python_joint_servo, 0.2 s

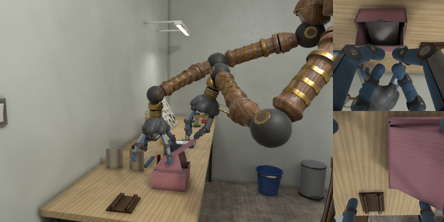R joints 12 75 -106 61 84 -69 -83, 775 -8 135, -1 0 -100, -71 71 1, 195, tips 0 -113 177, 114 -1 177, -1 114 177, -113 0 177. L joints 38 41 -87 122 26 -105 19, 598 23 255, 38 -4 -93, -64 71 -29, 26, tips 0 23 179, 22 0 179, 0 -23 179, -22 0 179. Torso joints 525. Base. Camera 475 1147 514, 21 -97 -14, -98 -21 0
right.servo_j([0.203, 1.302, -1.843, 1.063, 1.464, -1.212, -1.440])
right.gripper.move(0.195)
right.move_thumb(0.000, -0.113, 0.177)
right.move_index(0.114, -0.001, 0.177)
right.move_middle(-0.001, 0.114, 0.177)
right.move_ring(-0.113, 0.000, 0.177)
left.servo_j([0.666, 0.721, -1.516, 2.127, 0.445, -1.830, 0.335])
left.gripper.move(0.026)
left.move_thumb(0.000, 0.023, 0.179)
left.move_index(0.022, 0.000, 0.179)
left.move_middle(0.000, -0.023, 0.179)
left.move_ring(-0.022, 0.000, 0.179)
torso.move(0.525)
base.move(0.000, 0.000, 0.000)

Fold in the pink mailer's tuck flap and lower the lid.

right.servo_j([0.207, 1.301, -1.847, 1.072, 1.454, -1.202, -1.430])
right.gripper.move(0.192)
right.move_thumb(0.000, -0.112, 0.177)
right.move_index(0.099, 0.007, 0.182)
right.move_middle(0.006, 0.103, 0.181)
left.servo_j([0.531, 0.849, -1.416, 1.975, 0.678, -1.856, 0.388])
left.move_thumb(0.000, 0.024, 0.179)
